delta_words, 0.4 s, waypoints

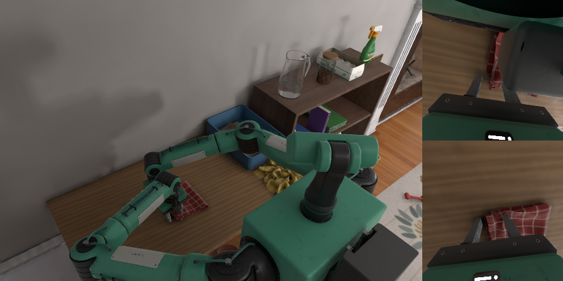R -164 1136 926, 8 99 7, 78 -10 62, 50. L -100 1137 835, 9 99 7, 78 -11 62, 46. Base. Camera 1158, 3 66 75, 100 -4 0

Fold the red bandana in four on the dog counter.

R right 1 down 11 tipaway 0 L right 1 down 9 tipaway 0 B500500500
